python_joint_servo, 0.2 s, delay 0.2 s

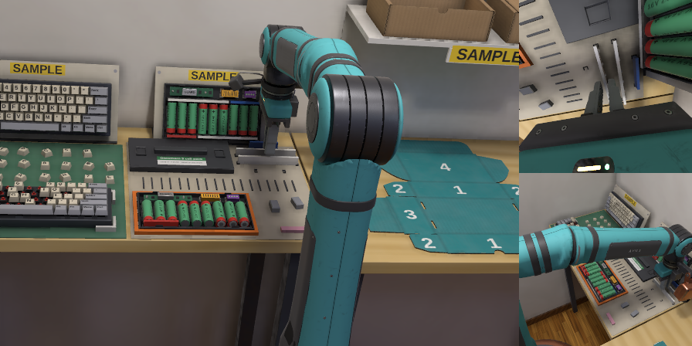R joints 22 -1 108 0 72 89, 594 -217 44, 0 0 -100, 93 -36 0, 12. Camera -721 670 917, 72 -48 -51, -49 -86 12
arm.servo_j([0.387, -0.012, 1.892, 0.001, 1.264, 1.550])
arm.gripper.move(0.012)

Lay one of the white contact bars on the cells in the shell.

arm.servo_j([0.387, -0.013, 1.903, -0.001, 1.248, 1.550])
